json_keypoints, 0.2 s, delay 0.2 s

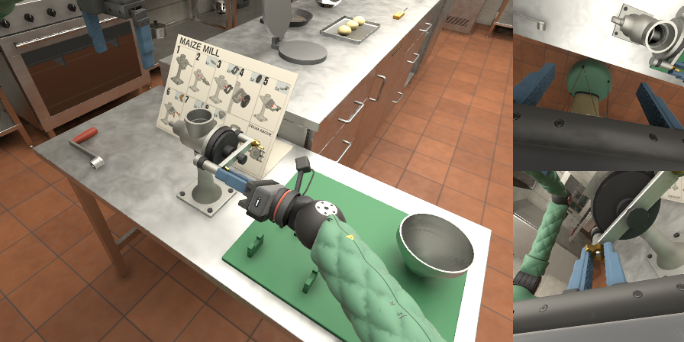R 631 -188 190, 9 100 0, 80 -7 -60, 16. L 641 38 378, 0 0 -100, 0 -100 0, 110. Base. Camera 267 -444 620, 65 33 -69, 49 -87 4
{"right": {"points": [621.0, -307.3, 189.4, 617.0, -186.6, 200.6, 645.8, -189.0, 179.0]}, "left": {"points": [640.7, 37.4, 497.6, 640.6, -27.3, 377.5, 640.5, 102.7, 377.7]}, "base": [0.0, 0.0, 0.000]}

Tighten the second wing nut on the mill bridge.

{"right": {"points": [620.9, -307.3, 188.8, 607.2, -185.7, 208.4, 655.9, -189.9, 170.1]}, "left": {"points": [640.6, 37.4, 497.7, 640.5, -27.4, 377.6, 640.4, 102.6, 377.8]}}
